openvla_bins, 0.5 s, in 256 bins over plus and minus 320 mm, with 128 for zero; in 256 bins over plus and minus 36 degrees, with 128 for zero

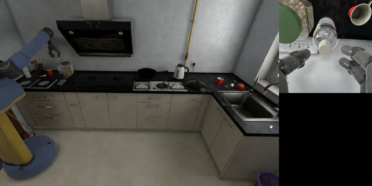R -1279 -566 2103, -1 69 72, -100 -2 1, 63, tips 0 -44 176, 15 42 178, -15 42 178. Base. Camera 1754, 1 -85 -53

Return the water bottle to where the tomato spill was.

128 140 140 128 128 128 107 128 128 128 128 128 128 128 128 128 128 128 128
